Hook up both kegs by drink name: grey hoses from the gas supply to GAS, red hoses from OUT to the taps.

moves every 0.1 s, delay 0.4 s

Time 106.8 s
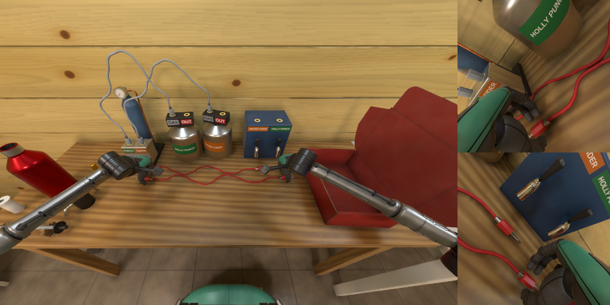C544 R557627346524597500498500600029t515524624i524568625m506569625r490540566l479539559e607575260 L414629345476597500501500400027t515474624i523431625m506432625r490460566l479461559e385575246 E500538

Rt500499500
R500501500t500503500i500499501m500497500 Lt500498500i501502500m500503500
R500500500t500505500i500497500m500496500 L500501499t500495500i501505500m500504500
R500499500i500496500m500496500 L500499499m500504500
Rt500504500i500495500m500495500 Lt500496500i500505500m500505500
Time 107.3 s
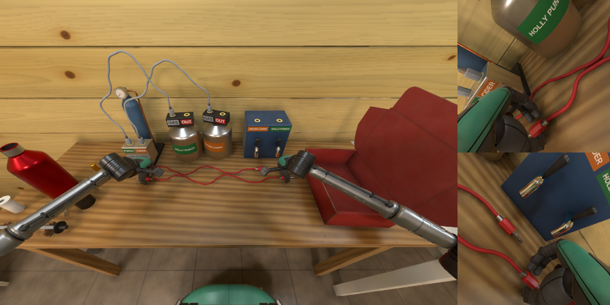C544 R557628346524597501498500600026t515526624i523567625m506568625r490540566l478539560e606575260 L414629345476597501501501400027t515474624i523432625m506432625r490460566l479461559e385576246 E500538

Rt500504500i500496500 Lt500496500i500505500m500504500
R500500500t500499500i500495500m500495500 L500500499t500496500i500505500m500505500
R500501500t500505498i500498499m500498499 L500501499t500501500m500499500
R500502499t501515495i499494498m500495497r500500498l501500498 L500502500t501490497i499504498m500504498r500500499l500500499
Rt502525491i499491497m499492496r500500497l501500497 L500502500t502480493i498508497m499508496r500500497l500500498
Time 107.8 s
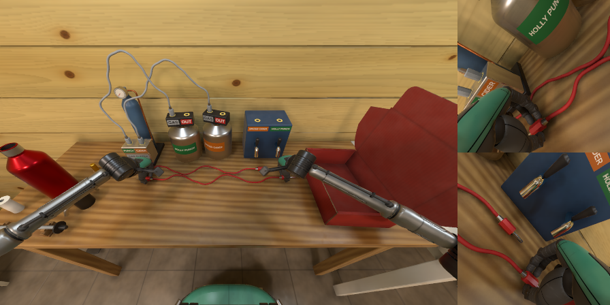C544 R557628346524597501498500600017t515531625i523563625m506563625r490540566l478539560e606575260 L414629345476597500501500400017t515469624i524437626m506437625r490460566l479461559e385575246 E500538

R500498500t503526490i498489496m499489495r500500497 L500499499t503473490i497511496m499512495l500500497
R500494500t503524491i498488496r500500497l501500497 L500493499t503475490i498512496r500500497
R500485500i498487495m500488495r500500497 L499485500i498513495r500500497l501500497
R500478500r500500497l501500498 L499478500r500500497
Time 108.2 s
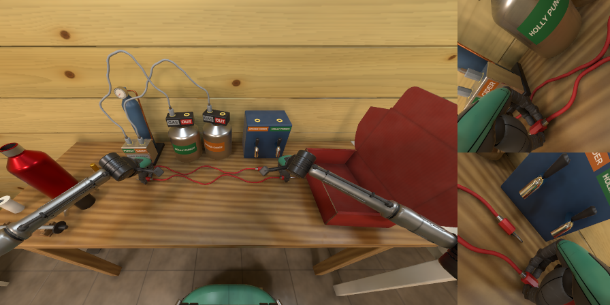C544 R557628346524597501498500600015t515532624i524562625m506561625r490540566l479539559e606575260 L414629345476597500501500400016t515469625i524439626m506438625r490460566l479461559e385575246 E500538

R500474500t502523491r500500497l500500498 L500474499t502476491r500500497l501499498
R500474500 L500474499r500500497l500500498
R500482500i498488496m499489495r500501497l500500498 L500482500
Lr500499497l500499498
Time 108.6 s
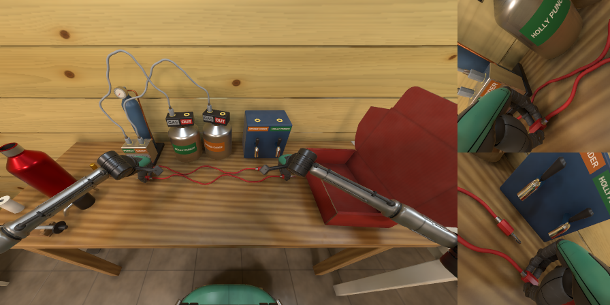C544 R557624346524597501498500600013t515534624i523562625m506561625r490540561l479539555e607574260 L414625344476597500501500400013t516466624i524439625m506439625r490460562l479461556e384574246 E500538

hold
Rr500501499l500501499
hold
Lr499499499l500499499
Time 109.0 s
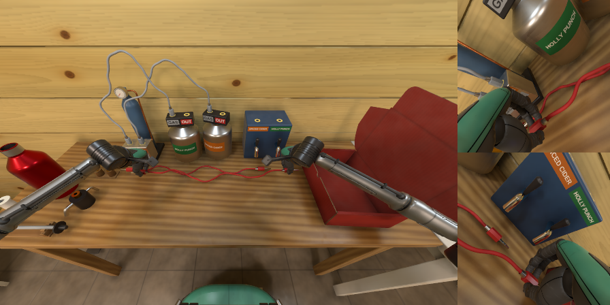C544 R557615346524597501498500600013t515533624i524561625m507561625r490540558l479539553e608572261 L414617345476597500501500400013t515467624i524439625m506439625r491460559l479461553e383571247 E500538

R500497500501501501500r499501499l500501499 L502497500501499499500
R500492501503503503500 L504492502502498497500e498496501
R499486503505505506500 L507485503504496493500r500498499l500499500e497496500
R498480504508508509500 L510478504507493490500
R496477504509509511500e505496496 L512473505508492489500
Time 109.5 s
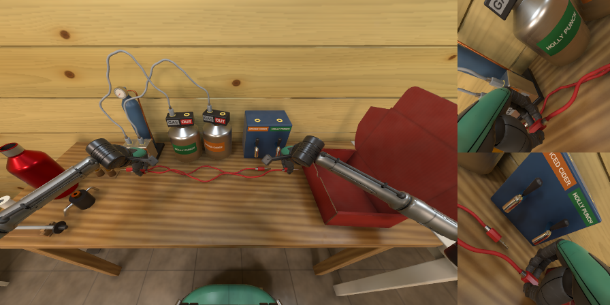C544 R557615346524597501498500600013t515534624i523562625m507561625r490541557l479540552e608572261 L414617345476597500501500400013t515467624i524439625m506439625r490459557l479459552e383571247 E500538

R496474505510510512500 L513471506509491488500
R496474505510510513500 L514471506509491487500
R497475505510510513500 L515472505509491487500
R497475506510511512500 L514471505509491487500
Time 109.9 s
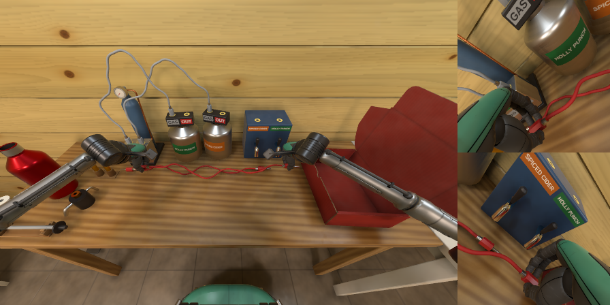C544 R556610347517598506505493600013t515534624i523562625m507561625r490542556l478541551e609572260 L417611346485599505507506400013t515467624i524439625m506439625r490457556l478458551e382570247 E500538

R496476505510511512500 L514472506509491487500
R496476504510510512500 L514472506510491488500
R496476504510510512500 L515473506510491488500
R496478505510510512500 L516474505509491487500
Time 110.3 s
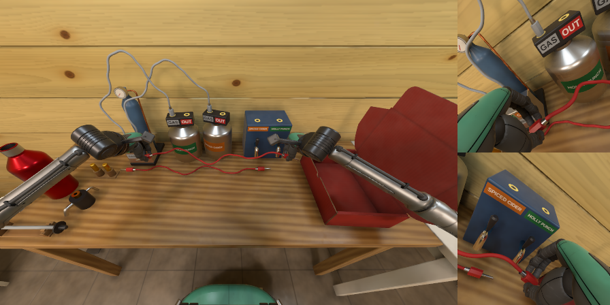C544 R554598350499598521524480595013t515534624i523562625m507561625r490542556l478541551e610571258 L425598349503598518524517404013t515467624i524439625m506439625r490457556l478458551e384573247 E500538

R495479505510510512500e496505502 L516475505509491487500
R495480505510510512500e495505503 L516476506509491487500
R495480505510511512500 L517478506509491487500
R495481504510511512500 L517479506509491487500
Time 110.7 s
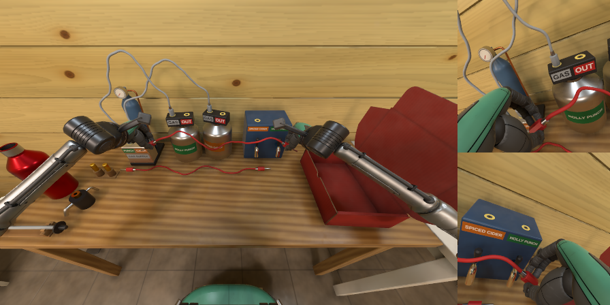C544 R552588353486592536543473586013t515534624i523561625m507561625r490542556l478541551e609573258 L432586353517593533540524412013t515467624i524439625m506439625r490457556l478458551e388577249 E500538

R495482504510510512500 L518481505510491487500
R495484504510510512500 L519482505510491487500
R495485504510511512500 L519484505509491488500
R494487504510511512500 L520486506509491488500e522512511
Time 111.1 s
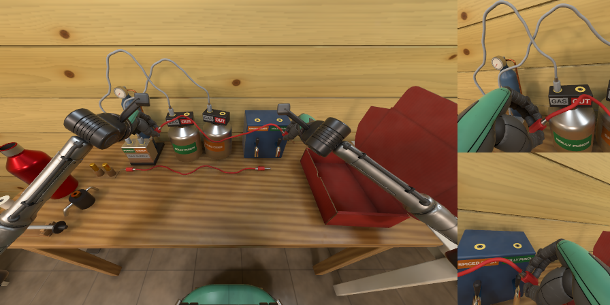C544 R549579355477583552560470574013t515534624i523561625m507561625r490542556l478541551e606576259 L439576356529583548556525421013t515467624i524439625m506439625r490457556l478458551e395583253 E500538

R494488504510510512500 L521488506509491487500e524512510
R493490504511510512500 L522490506509491487500e527513509
R494492504511510512500 L522491506509491487500e529513508
R493494504510511512500t504524491r500501499l500501500 L522493506510491487500e529512507
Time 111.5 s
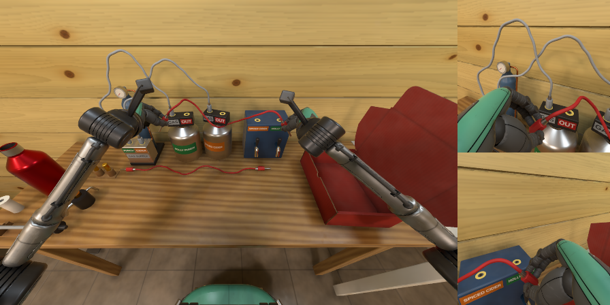C544 R547571358473569567576472559013t515533624i523561625m507561625r490542556l478541551e601581261 L448568359536570562570524433013t515467624i524439625m506439625r490457556l478458551e404589258 E500538

R493495505510511512500 L523494506510491487500e530511506
R492495506510510512500 L523494507509491487500e532509507
R492497507510510512500 L524494508509491487500e533507507
R491499510510510512500 L525498511509491488500e532505507
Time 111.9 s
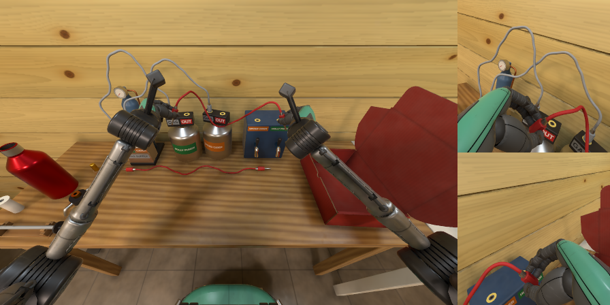C544 R545567360473555579586478546013t515533624i523561625m507561625r490542556l478541551e595585262 L456564361538556574581518444013t515467624i524439625m506439625r490457556l478458551e413593261 E500538

R490501513510510511500 L524502514509492488500e527501509
R490503515508508509500 L520505516507494491500e514495512
R491505514505505506500 L514506515505496494500e502491514
R494504509 L507504509502498497500e498493510
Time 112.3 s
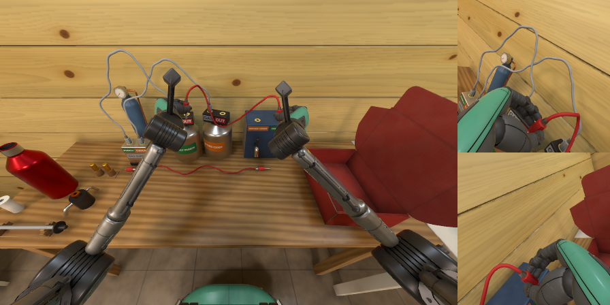C544 R542565363477539589595489529013t515533624i523561625m507561625r490543556l478542551e586590264 L466561365536538585590509458013t515467624i524439625m506439625r490457556l478458551e426597264 E500538

R498502503501501501500 L502502503e499497504
R500500500
hold
Lt501476490
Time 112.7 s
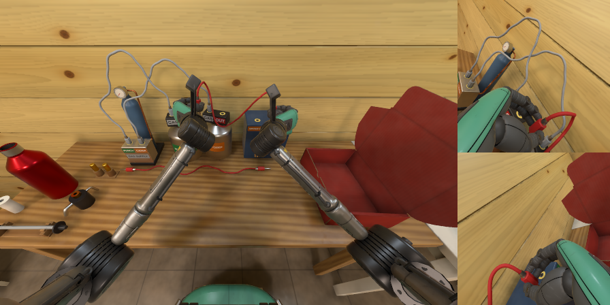C544 R538566370484526595599499517013t515534624i523561625m507561625r490543556l478542551e576592268 L475563372532524592595500467013t515467624i524439625m506439625r490457556l478458551e433595269 E500538

R497500503
R494501508501500501500
R488503514502500501500
R483504520503500501500
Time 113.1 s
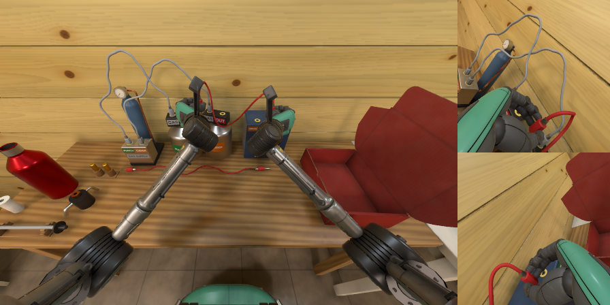C544 R538566370484525596599500516013t515534624i523561625m507561625r490543556l478542551e576592269 L475563372532524592595500467013t515467624i524439625m506439625r490457556l478458551e432595269 E500538

R482505520503500501500
R485506518503500501500
R490507512502500501500e493496506
R495507505
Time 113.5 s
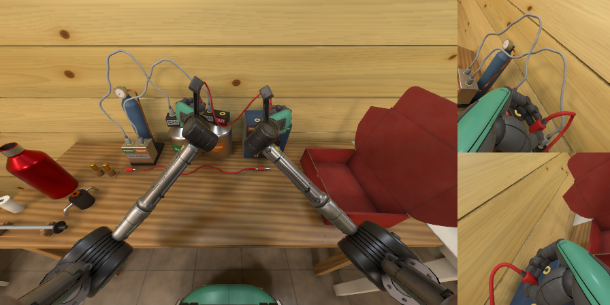C544 R535567374484524596599500516013t515534624i523561625m507561625r490543556l478542551e573591270 L475563372532524592595500467013t514467624i524439625m506439625r490457556l478458551e432595269 E500538

R499505501
hold
hold
R500502500499499499500
